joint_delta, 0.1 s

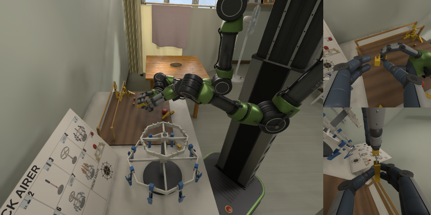R joints 52 -13 104 68 -95 -53, 467 -343 159, 93 32 18, 5 -60 80, 6, tips 0 -12 145, 12 10 146, -12 11 146. L joints -45 16 100 46 -81 57, 456 -288 202, 47 -66 -59, -86 -48 -16, 28, tips 0 23 145, 12 -22 147, -12 -22 146. Torso joints 640. Base. Camera 869 262 662, -53 -61 -58, -77 64 3

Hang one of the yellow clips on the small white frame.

R500500500500500500494t500507498i500496499m500494498 L500504491500504496499t500500500i500499500m500501500 B500500500
